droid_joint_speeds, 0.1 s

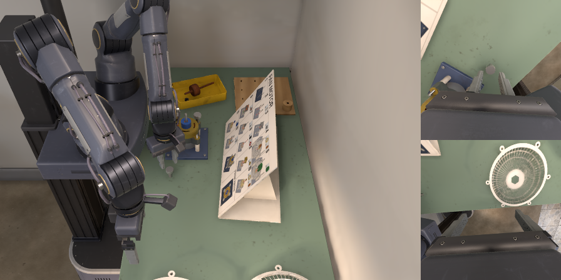R joints 21 1 -37 101 -12 62 -53, 231 -542 256, 0 0 -100, 0 -100 0, 110. L joints -55 62 6 100 -26 39 22, 262 -167 76, 0 0 -100, -87 -50 0, 35. Torso joints 580. Base. Camera 402 -1026 1086, 0 69 -73, 100 0 0

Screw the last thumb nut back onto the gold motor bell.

[0.00, 0.00, 0.00, 0.00, 0.00, 0.00, 0.00, 0.00, -0.04, 0.10, -0.05, -0.04, 0.03, -0.05, 0.11, 0.68, 0.000, 0.000, 0.000, 0.00]
